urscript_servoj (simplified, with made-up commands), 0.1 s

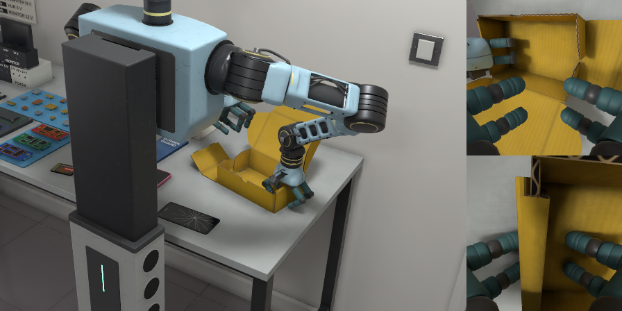R joints 70 51 -117 109 -121 54 164, 350 -209 -3, 1 3 -100, 7 100 3, 38, tips 19 -27 111, 19 27 111, -19 27 112, -19 -27 111. L joints 34 26 -54 108 -119 82 142, 383 -15 142, -6 -48 -88, 12 87 -48, 34, tips 18 25 109, 19 -25 109, -19 -25 109, -19 25 110. Torso joints 792. Base. Camera -972 -872 986, 73 47 -50, 56 -83 5
right: servoj([1.2153, 0.8968, -2.0471, 1.8993, -2.1056, 0.9436, 2.8681])
right: rq_move(169)
right: set_thumb([0.019, -0.027, 0.111])
right: set_index([0.019, 0.027, 0.111])
right: set_middle([-0.019, 0.027, 0.112])
right: set_ring([-0.019, -0.027, 0.111])
left: servoj([0.5866, 0.4575, -0.9431, 1.8902, -2.0793, 1.4325, 2.4816])
left: rq_move(178)
left: set_thumb([0.018, 0.025, 0.109])
left: set_index([0.019, -0.025, 0.109])
left: set_middle([-0.019, -0.025, 0.109])
left: set_ring([-0.019, 0.025, 0.110])
set_torso([0.792])
set_base([0.000, 0.000, 0.0000])

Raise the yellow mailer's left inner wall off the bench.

right: servoj([1.2021, 0.8670, -2.0523, 1.8655, -2.1077, 0.9542, 2.8796])
right: rq_move(155)
right: set_index([0.019, 0.038, 0.116])
right: set_middle([-0.019, 0.036, 0.115])
right: set_ring([-0.019, -0.028, 0.111])
left: servoj([0.5825, 0.6151, -0.9015, 1.9391, -2.0310, 1.4895, 2.4100])
left: rq_move(177)
left: set_thumb([0.018, 0.026, 0.109])
left: set_middle([-0.019, -0.026, 0.109])
left: set_ring([-0.019, 0.025, 0.109])
set_torso([0.791])
set_base([0.000, 0.000, -0.0005])
